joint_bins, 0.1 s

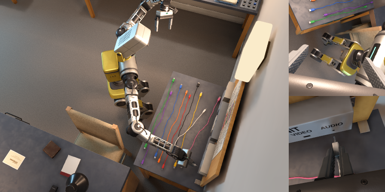R joints 78 95 -102 66 101 -32 0, 367 -743 89, 51 -31 -80, -52 -85 0, 11. L joints 105 43 -55 94 136 -107 14, 337 130 464, -20 -53 -82, -84 -34 43, 110. Torso joints 386. Base. Camera 133 -1011 1823, 0 43 -90, 98 -15 -8

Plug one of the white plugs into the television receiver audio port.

128 126 128 125 130 128 126 1 128 128 128 128 128 128 128 255 128 128 128 128
